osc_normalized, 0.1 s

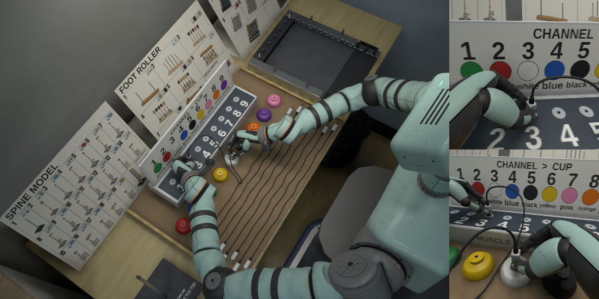R 519 -2 54, 17 67 -72, 98 -19 5, 0, tips 13 31 104, 17 49 106, 5 38 52. L 620 97 76, 21 -69 -70, -96 -28 -1, 0, tips 15 -31 104, 14 -49 105, 6 -38 53. Base. Camera 161 461 1273, 29 -34 -90, -83 -56 -5

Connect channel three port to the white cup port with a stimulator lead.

[0.000, 0.000, 0.000, 0.000, 0.000, 0.000, 1.00, 0.004, 0.014, -0.007, 0.004, -0.013, -0.005, 0.000, 0.000, 0.000, 0.000, 0.001, 0.009, 0.000, 0.000, 0.000, 1.00, 0.000, 0.000, 0.000, 0.000, 0.000, 0.000, 0.000, 0.000, 0.000, 0.000, 0.000, 0.000]
